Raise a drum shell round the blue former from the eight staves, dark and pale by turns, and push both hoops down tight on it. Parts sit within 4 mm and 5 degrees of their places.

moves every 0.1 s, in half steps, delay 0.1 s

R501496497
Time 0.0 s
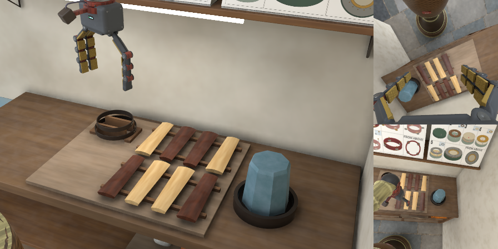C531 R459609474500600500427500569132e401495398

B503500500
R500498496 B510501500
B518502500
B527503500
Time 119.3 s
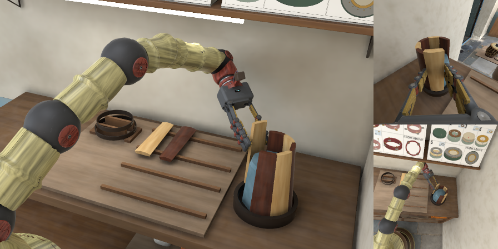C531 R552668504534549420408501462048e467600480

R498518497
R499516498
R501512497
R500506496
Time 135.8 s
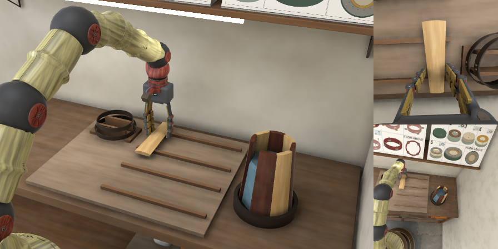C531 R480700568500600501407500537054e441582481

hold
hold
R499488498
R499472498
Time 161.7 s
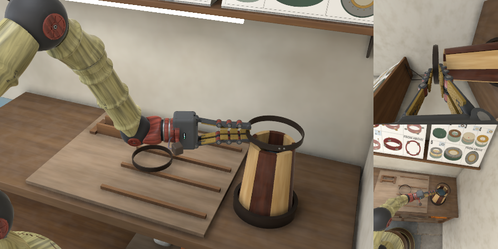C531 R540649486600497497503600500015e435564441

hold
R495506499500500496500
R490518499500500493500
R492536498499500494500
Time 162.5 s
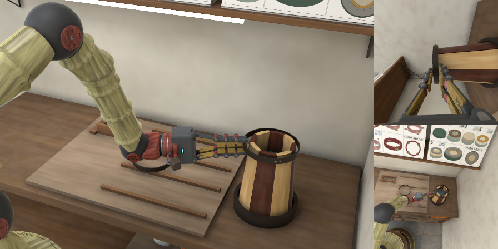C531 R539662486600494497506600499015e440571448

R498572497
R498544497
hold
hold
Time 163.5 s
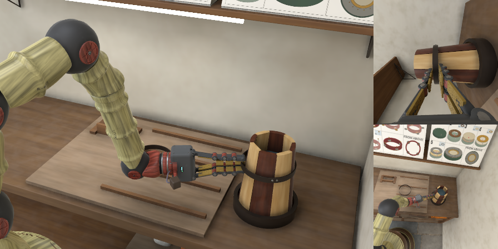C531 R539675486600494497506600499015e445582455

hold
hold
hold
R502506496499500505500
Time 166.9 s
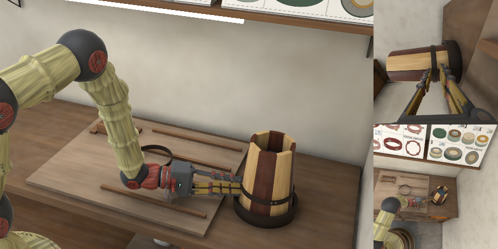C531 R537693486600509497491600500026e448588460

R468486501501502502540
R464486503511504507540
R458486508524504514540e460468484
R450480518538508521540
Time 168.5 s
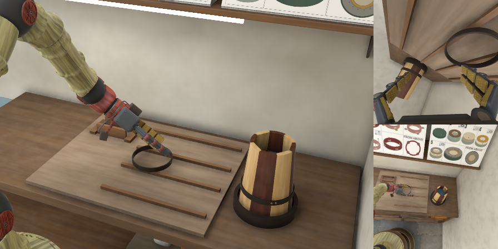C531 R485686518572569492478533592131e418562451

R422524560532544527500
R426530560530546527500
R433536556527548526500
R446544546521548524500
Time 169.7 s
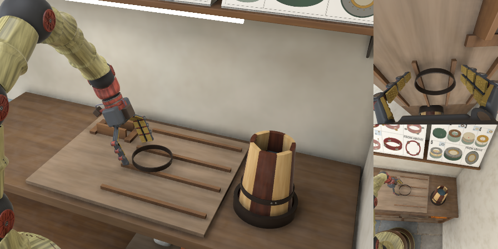C531 R465703537538591485537500593131e420572469

Re502512499
hold
hold
R519506484
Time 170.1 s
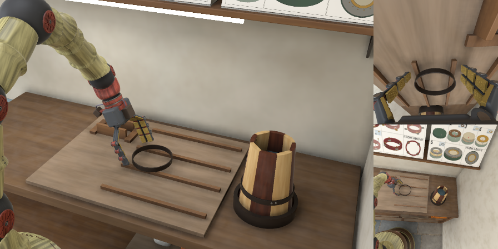C531 R465703537538591485537500593131e420572468

R540512474502500499500
R552512469
R548502476
R545498478
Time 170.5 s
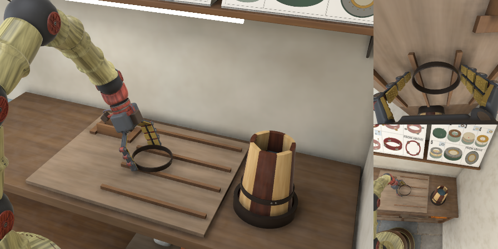C531 R473706532538591485537500593131e424572467

R543496482
R528496488
R510496494
hold
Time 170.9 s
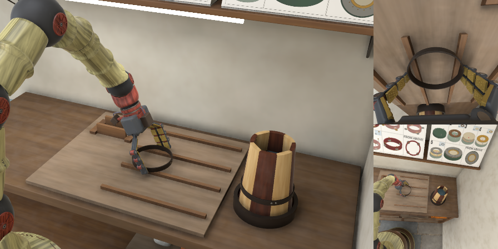C531 R480706530538591485537500593131e427572466

hold
hold
R501496497500500500486
hold
hold
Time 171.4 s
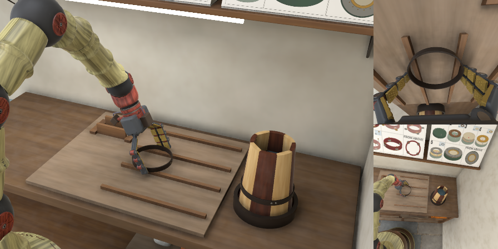C531 R480706530538591485537500593131e427572465

hold
hold
hold
R501494497
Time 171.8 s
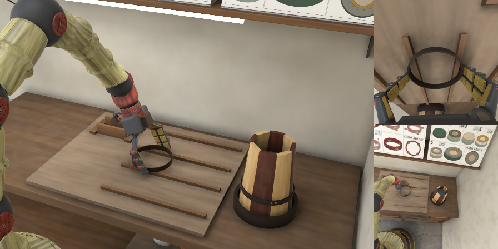C531 R480706530538591485537500593129e427572465

R501474497
R501450497
R503434493501500497500
R510432485500498496500
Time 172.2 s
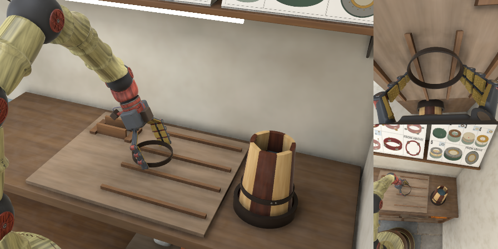C531 R480700530538591485537499593128e427570463

R528424472499496487500
R548416460498494480500
R564418448497494479500
R574422444496494481500
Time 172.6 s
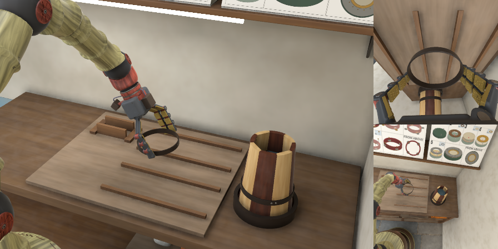C531 R487684523548587487533496594128e424562454

R582432442497494483500
R585436443497496488500
R587440444499498491500
R589440447499498494500
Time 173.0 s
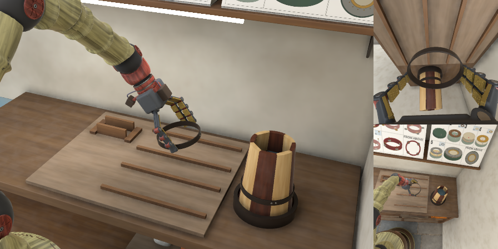C531 R504671512556582487529495595128e425556443

R590444449
R592446450500502500500
R593448452499502503500
R594450454500502504500
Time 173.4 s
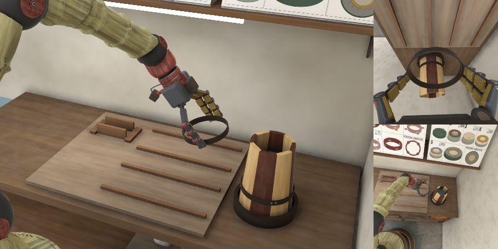C531 R523660502557581487529495595128e429553436

R594452454500504507500
R595456456501504509500
R594460458503504512500
R592466459502506515500
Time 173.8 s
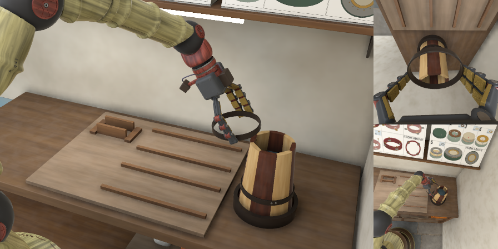C531 R542651493551585486531497595128e436552434

R589478461502506515500
R578494467501506513500
R556514476501504509500
R534524487501504506500
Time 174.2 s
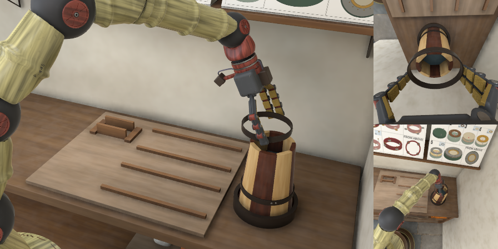C531 R560649486540591485536499593128e449556435

R513518495
R501502497500500500500
hold
Re509516507
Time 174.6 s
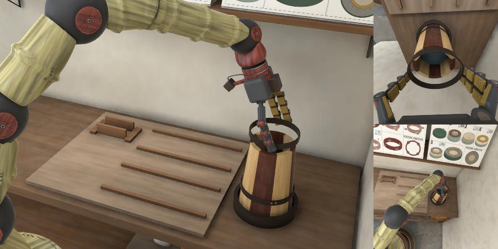C531 R563653485538592485537500593128e454559436

hold
hold
R498510497
R499522494
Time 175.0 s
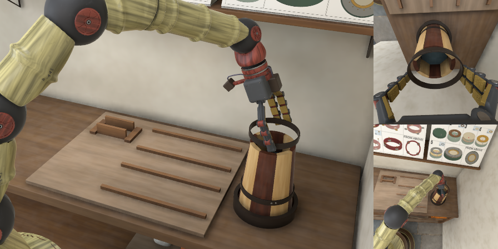C531 R563652485538591485537500593128e454559436

R499526494
R498520497
R497518499
R497518499
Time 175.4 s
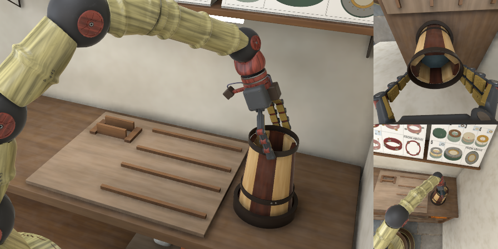C531 R563658484538592485537500593128e455560437

R497520499
R497518499
R497510499
hold
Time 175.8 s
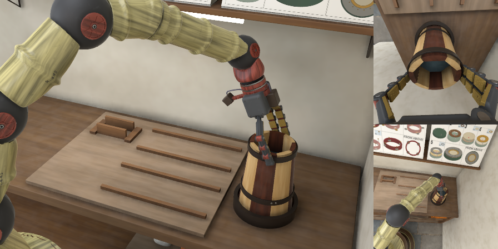C531 R563663484538591485537500593128e456561438

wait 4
R496496498
hold
hold
hold
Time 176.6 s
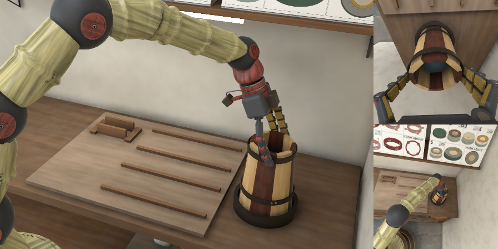C531 R563663484538591485536500593128e456561437

R499500498501500502500
R499506498
R499512498501500502500
R496514498
R496512498
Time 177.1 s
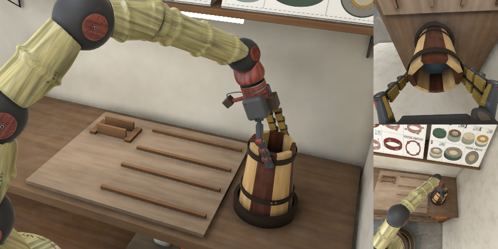C531 R563665484537592486537500593128e457562438

R497506499
hold
R497504499
hold
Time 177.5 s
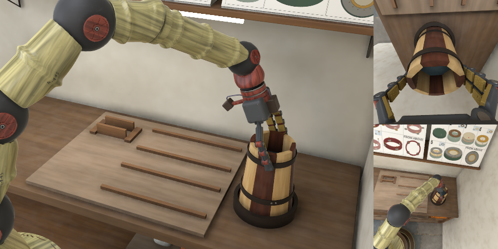C531 R563667484537592486537500593128e457562438

hold
R497498499
R497494499
R497492499
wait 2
R497494499500500500510
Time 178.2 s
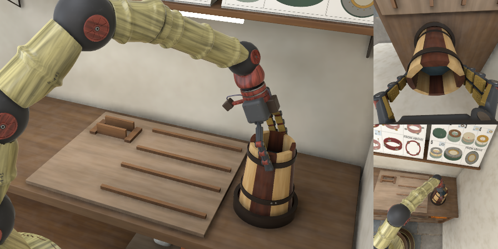C531 R563667484537592486537500593128e457562438

R497496499
hold
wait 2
R495498499
R485498502
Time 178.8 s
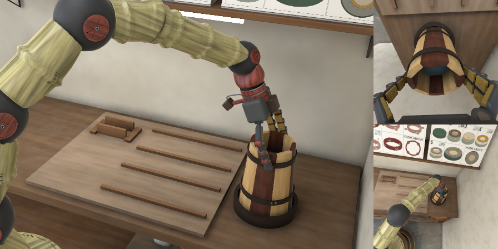C531 R563666484537592486537500593132e457562438

R473498509
R456494517
R444492519
R440488517
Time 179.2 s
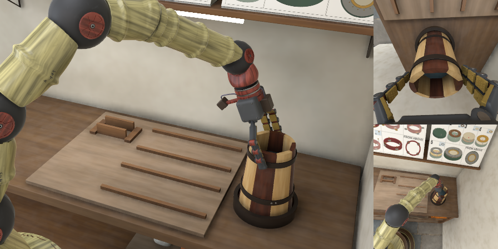C531 R558667486537592486537500593132e454561438

R442486511
R434474502501502502500
R425460491503502501500
R422452486
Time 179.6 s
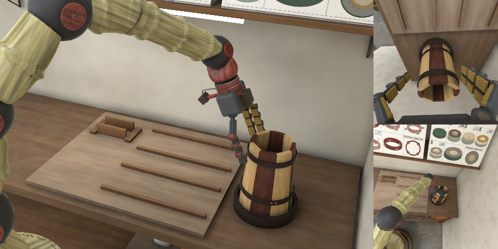C531 R546664489537592486537500593132e446557436

R426456486499500503500
R440470496
R455484503
R474496504498500501500
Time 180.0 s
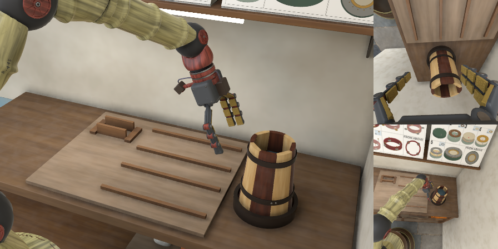C531 R531655487537592487537499593132e434550430

R490496499
hold
hold
hold
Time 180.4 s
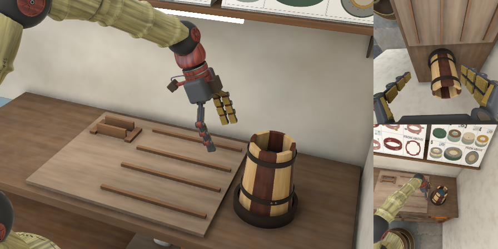C531 R527655488537592486537500593132e433550429

hold
hold
R501498497
hold
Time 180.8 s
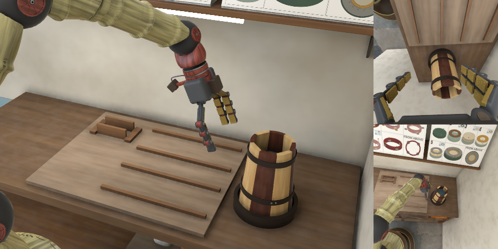C531 R527655488537592486537500593132e433550429

hold
hold
hold
